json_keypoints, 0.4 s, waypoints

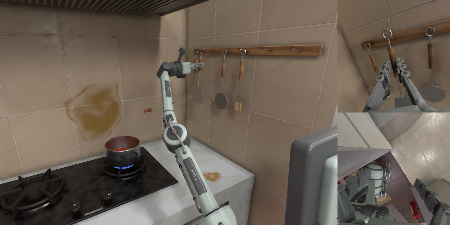R 467 -215 255, 0 0 -100, 0 -100 0, 116. L 765 391 514, 85 -53 5, -53 -85 0, 14. Camera -279 284 577, 93 24 -29, 25 -97 -1
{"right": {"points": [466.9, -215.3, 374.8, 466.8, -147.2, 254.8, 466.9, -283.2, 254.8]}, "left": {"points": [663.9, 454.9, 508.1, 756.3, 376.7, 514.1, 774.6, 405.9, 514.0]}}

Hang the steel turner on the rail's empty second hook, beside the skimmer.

{"right": {"points": [466.7, -215.0, 375.0, 466.7, -147.0, 255.0, 466.7, -283.0, 255.0]}, "left": {"points": [681.7, 435.4, 502.6, 777.9, 363.2, 509.2, 788.8, 380.7, 509.1]}}
